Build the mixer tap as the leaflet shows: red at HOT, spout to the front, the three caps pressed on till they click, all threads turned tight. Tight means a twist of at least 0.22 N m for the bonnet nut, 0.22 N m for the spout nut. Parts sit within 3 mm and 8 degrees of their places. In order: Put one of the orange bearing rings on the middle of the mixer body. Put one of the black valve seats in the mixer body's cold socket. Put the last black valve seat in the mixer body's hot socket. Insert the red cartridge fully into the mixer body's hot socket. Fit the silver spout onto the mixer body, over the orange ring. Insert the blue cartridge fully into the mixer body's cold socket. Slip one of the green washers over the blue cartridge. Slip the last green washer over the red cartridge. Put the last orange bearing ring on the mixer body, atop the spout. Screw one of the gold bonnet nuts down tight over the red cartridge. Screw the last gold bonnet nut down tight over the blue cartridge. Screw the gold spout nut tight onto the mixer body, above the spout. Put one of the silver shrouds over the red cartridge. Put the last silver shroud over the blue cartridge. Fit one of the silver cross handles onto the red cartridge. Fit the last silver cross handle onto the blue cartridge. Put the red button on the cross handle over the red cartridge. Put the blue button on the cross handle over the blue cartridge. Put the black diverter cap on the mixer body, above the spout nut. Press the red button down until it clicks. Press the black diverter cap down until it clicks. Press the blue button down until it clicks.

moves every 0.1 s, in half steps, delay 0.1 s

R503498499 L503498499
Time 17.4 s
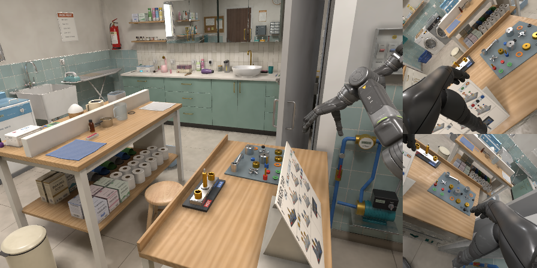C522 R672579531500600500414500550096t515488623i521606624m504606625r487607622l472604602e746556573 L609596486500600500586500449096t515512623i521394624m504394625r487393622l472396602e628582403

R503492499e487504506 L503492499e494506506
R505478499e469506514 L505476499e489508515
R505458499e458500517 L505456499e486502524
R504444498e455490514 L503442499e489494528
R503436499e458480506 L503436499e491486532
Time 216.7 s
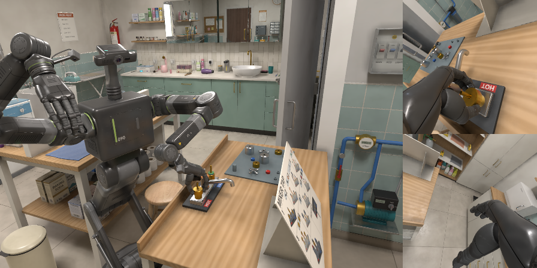C522 R409560424500600500572500431096t515488623i521606624m504606625r487607622l472604602e334565437 L490659490505600501401505484033t516478624i524430625m506430625r490460558l479460553e507581539

L501498503500620500500t499489498i499506499r500499498e536460569
L500498504499620502500t499484497i499508499m500507498r500499499l500499499
L500498504499622502500t501476494i498511498m500511497l500499499e544470601
L500500504499622502500t501472492i498513497m500513496r500499499l500499499
L501500503500622500500t501475493r500499499e534482609
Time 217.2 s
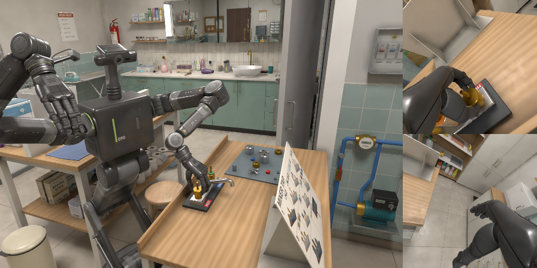C522 R409560424500600500572500431096t515488623i521606624m504606625r487607622l472604602e334565437 L490659490503600497425504566033t516477624i524430626m506430625r490459557l478459551e517574560

L502500504500620500500t501477494i498512497m500512496e523478601
L501500503500616500500t500479494i498511497m500511496r499499499e506464570
L501500503499606502500t500481495i498510497m500510496r499499499
L501500503499578502500t500482495
L501498503499546502500t501481495r500499500
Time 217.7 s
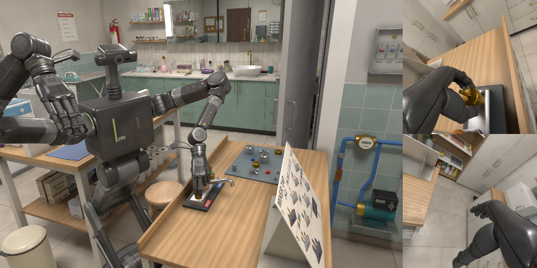C522 R409560424500600500572500431096t515488623i521606624m504606625r487607622l472604602e334565437 L490659490500600496507504600033t515477624i524429625m506429625r490458556l478458551e518565573

L501498503499524502500t501478494i498512497m500512496
L501498503499518502500t502475493i498513497m500513496
L501500503500518500500t502474492m500514495e489482487
L501500503502518501500e491488488
L502498501500518500500t501475493i498514497e498498496
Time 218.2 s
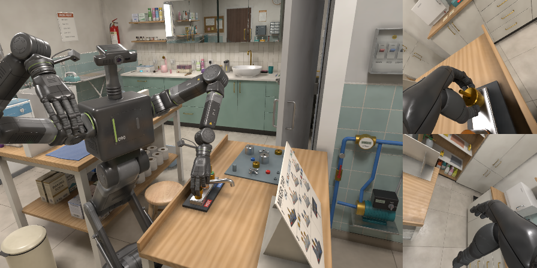C522 R409560424500600500572500431096t515488623i521606624m504606625r487607622l472604602e334565437 L490659490499600496523504597033t515477624i524429625m506429625r490457556l478458551e514559570

L503498502498516499500e506510506
L502498501498518499500e516526516
L499500502500518500500t501478494i498512497m500512497e526544527
L501498503500520500500t500480494i498511497m500511497e530558533
L501498503500520500500t500481495i499510497m500509497
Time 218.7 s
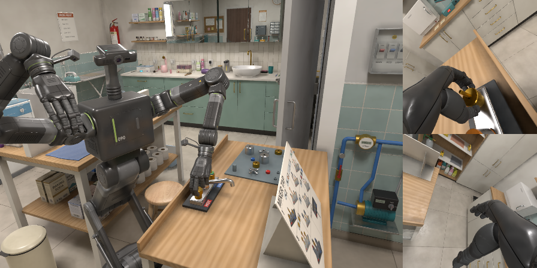C522 R408560424500600500572500431096t515488623i521606624m504606625r487607622l472604602e334565437 L490659490498600496535504594033t515478624i524430625m506430626r490457556l478458551e518565574

L501498503500520500500t500483496i499509498m501509497
L502500501500536500500t500482496
L502500501500556500500t500480495i498510498m501510497e524598518
L502498504499574502500
L503498502499592502500
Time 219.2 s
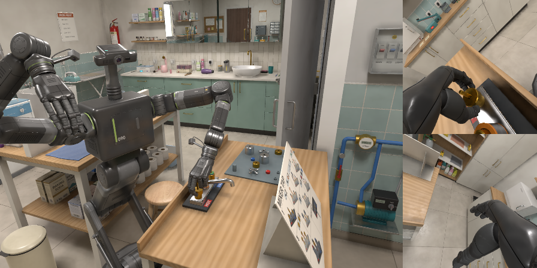C522 R408560424500600500572500431096t515488623i521606624m504606625r487607622l472604602e334565437 L490659490497600497564504576033t515478624i524430625m507430626r490457556l478458551e523584579

L502500501499608502500t500481495
L502500501499620502500t500482495e482542407
L500500500500622500500
L500500500500624500500
L500500500500624500500e451508384
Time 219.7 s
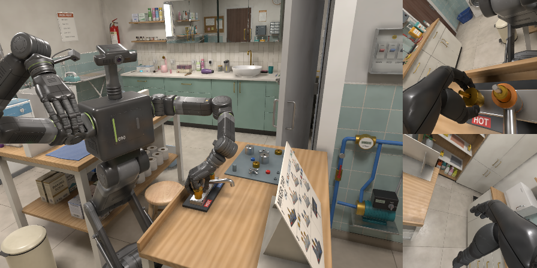C522 R409560424500600500572500431096t515488623i521606624m504606625r487607622l472604602e334565437 L491659490495600501599505485033t515478624i524429626m507429626r490457556l478458551e519595559

L500500500498624499500t501480495i498511497e444492388
L500498500499624497500
L499498502499622497500t501478494m499511496e445486415
L499500502501622498500i498512497
L499498502501612498500t501477494m500512496e457480446
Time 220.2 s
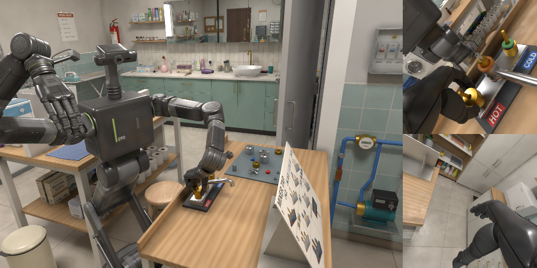C522 R409560424500600500572500431096t515488623i521606624m504606625r487607622l472604602e334565437 L491659490497600505542505409033t515478624i524430625m506430625r490457556l478458551e507594537

L499498502499594497500t501476493i498512497
L499498502499562497500t500476493
hold
hold
Lt500477494
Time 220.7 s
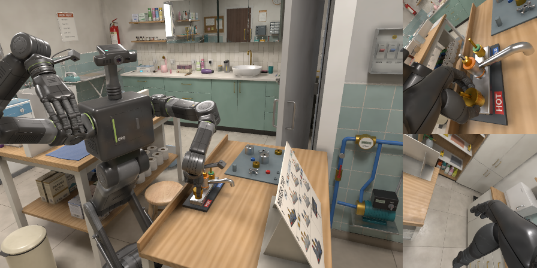C522 R409560424500600500572500431096t515488623i521606624m504606625r487607622l472604602e334565437 L490659489499600505507505400033t516477624i524430625m506430625r490457556l478458551e503591533

hold
Lt500485497i499508499m500508498
Lt500496500i500502500m500502500
L501496503t500501500i500499500m500499500
Lt500501500i500499500m500499500
Lt500502499i499498499m500498499
Lt500502500i500498500m500498500
L501498503500494500500t500506500i500493500m500493500r500501502l500501501
L501498503500470500500i500494500m500493500r500500504l501503503
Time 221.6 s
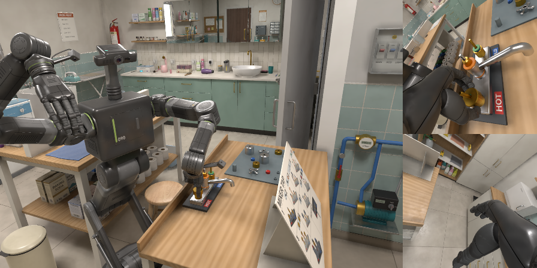C522 R409560424500600500572500431096t515488623i521606624m504606625r487607622l472604602e334565437 L491659489500600505508505400042t516482624i524425626m506425626r490457556l478459551e503591533

L501498503500440500500t499504500m500495500r500501504l501502505e511506513
L502500504498408499500r500503504
L502498504500390500500r500502504l500500502
L501500505500380500500r500501505l500500502e548514564
L502498504500378500500
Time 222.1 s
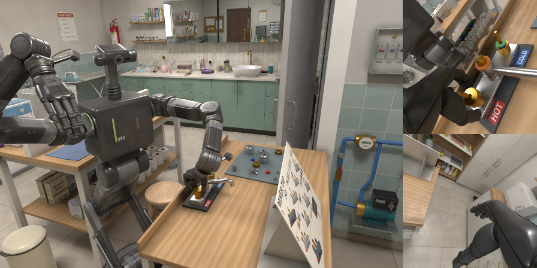C522 R409560424500600500572500431096t515488623i521606624m504606625r487607622l472604602e334565437 L491659489497600504571505430051t515486624i524421625m506420626r490460563l478461556e510594541

L500498504500378500500l501500502e554496591
L500496504499380502500r500500501
L500496504498380499500l500500502e547488612
L500496504498378499500l500500502e539480617
L500498504498378499500
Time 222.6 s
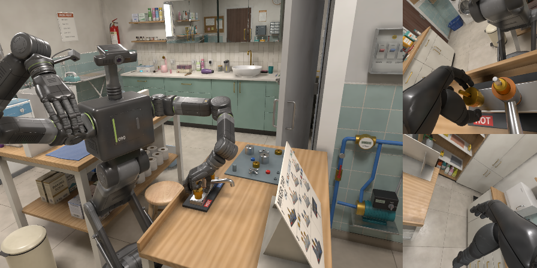C522 R409560424500600500572500431096t515488623i521606624m504606625r487607622l472604602e334565437 L491659489496600500598504521051t515486624i524421625m506420626r490460566l478461559e521592565

Re500500500 L499498506497382501500e519454596
L497498505497396501500
L496496502498410499500
L496496502498424499500e483408502
L497496501497444501500
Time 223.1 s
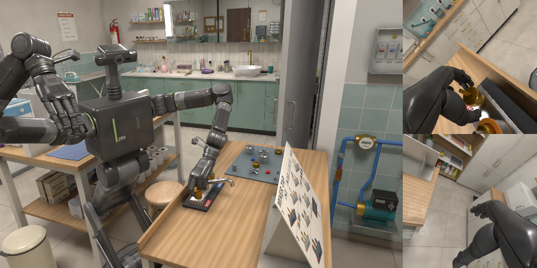C522 R409560424500600500572500431096t515488623i521606624m504606625r487607622l472604602e334565437 L491659490498600497547504588051t515486624i524421625m506420626r490460566l479461560e522578578

L497498501499464502500
L499500502499476502500e471432465
L502498501500478500500e467430461
L503496502499478497500e466436462
L495498504502480501500
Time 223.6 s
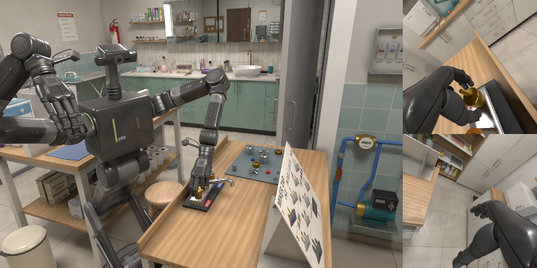C522 R409560424500600500572500431096t515488623i521606624m504606625r487607622l472604602e334565437 L491659490499600496528504596051t515486624i524421625m506420626r490460566l479461560e516561571

L495500504502480501500
L498500503501478503500
L506498501498476499500
L503496502498476499500
L502498501498470499500
